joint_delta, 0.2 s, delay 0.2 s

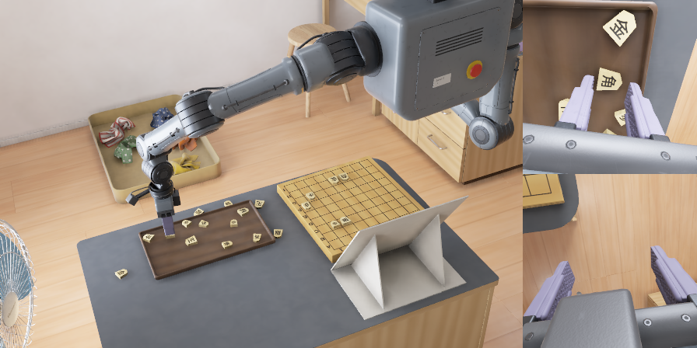R joints -13 -1 -12 130 27 -102 -104, 376 -168 194, 25 21 -95, 97 -3 25, 94. L joints 42 74 -82 66 -50 3 -22, 338 635 42, 1 0 -100, 97 -26 1, 39. Torso joints 554. Base. Camera -1150 994 1305, 74 -33 -59, -45 -89 -7

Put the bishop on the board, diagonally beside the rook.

L487469495458516506495500 B500500500
